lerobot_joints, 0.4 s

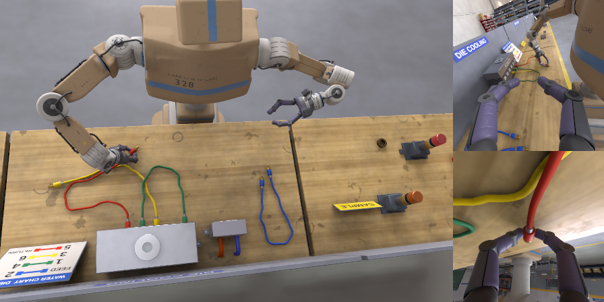R joints 93 51 -123 100 -58 27 -88, 269 -294 26, -37 36 -86, -70 -72 0, 14, tips 0 -15 145, 0 15 146. L joints -4 59 51 135 -71 49 155, 262 253 357, 23 -94 -25, -96 -17 -24, 30, tips 0 24 146, 0 -23 147. Torso joints 556. Base. Camera 722 -120 1426, -30 16 -94, 9 99 14
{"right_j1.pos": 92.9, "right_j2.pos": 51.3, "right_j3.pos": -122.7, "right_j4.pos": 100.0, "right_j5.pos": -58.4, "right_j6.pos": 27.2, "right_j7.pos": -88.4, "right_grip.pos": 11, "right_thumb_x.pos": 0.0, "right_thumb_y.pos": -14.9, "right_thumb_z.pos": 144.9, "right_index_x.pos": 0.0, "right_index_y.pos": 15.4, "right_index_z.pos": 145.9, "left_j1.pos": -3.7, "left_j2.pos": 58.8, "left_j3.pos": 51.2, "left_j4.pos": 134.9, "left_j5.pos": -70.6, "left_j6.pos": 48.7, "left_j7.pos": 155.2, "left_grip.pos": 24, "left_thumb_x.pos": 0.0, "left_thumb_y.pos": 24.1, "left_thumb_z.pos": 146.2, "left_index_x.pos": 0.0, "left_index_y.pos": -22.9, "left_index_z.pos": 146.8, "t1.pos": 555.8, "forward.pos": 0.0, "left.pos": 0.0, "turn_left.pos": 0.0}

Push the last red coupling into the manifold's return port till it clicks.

{"right_j1.pos": 100.9, "right_j2.pos": 51.8, "right_j3.pos": -115.3, "right_j4.pos": 109.2, "right_j5.pos": -61.0, "right_j6.pos": 26.4, "right_j7.pos": -63.2, "right_grip.pos": 0, "right_thumb_x.pos": 0.0, "right_thumb_y.pos": 11.1, "right_thumb_z.pos": 130.2, "right_index_x.pos": 0.0, "right_index_y.pos": -23.6, "right_index_z.pos": 121.9, "left_j1.pos": -3.8, "left_j2.pos": 58.8, "left_j3.pos": 51.1, "left_j4.pos": 134.9, "left_j5.pos": -70.6, "left_j6.pos": 48.7, "left_j7.pos": 155.1, "left_grip.pos": 25, "left_thumb_x.pos": 0.0, "left_thumb_y.pos": 24.4, "left_thumb_z.pos": 146.5, "left_index_x.pos": 0.0, "left_index_y.pos": -23.2, "left_index_z.pos": 146.9, "t1.pos": 556.3, "forward.pos": 0.0, "left.pos": 0.0, "turn_left.pos": 0.0}
